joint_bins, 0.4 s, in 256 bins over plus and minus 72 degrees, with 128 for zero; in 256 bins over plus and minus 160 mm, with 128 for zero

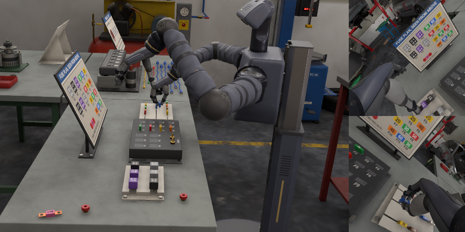R joints 84 59 -91 128 -129 67 -116, 484 -178 898, 0 0 -100, 97 23 1, 5, tips 14 37 124, 24 56 126, 6 57 125, -10 40 62, -21 40 56. L joints 96 74 -56 114 85 -98 37, 461 355 1147, 0 0 -100, -100 0 0, 96, tips 15 12 123, 21 -106 124, 4 -106 125, -13 -107 122, -28 -104 102. Torso joints 631. Base. Camera 102 1726 1554, 15 -93 -35, -98 -18 5

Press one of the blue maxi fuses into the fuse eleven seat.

126 101 129 138 120 153 156 0 128 128 128 128 128 128 128 128 128 128 128 126 128 128 126 128 128 128 128 128 128 128 255 128 128 128 128 128 128 128 128 128 128 128 128 128 128 128 128 128 128 128
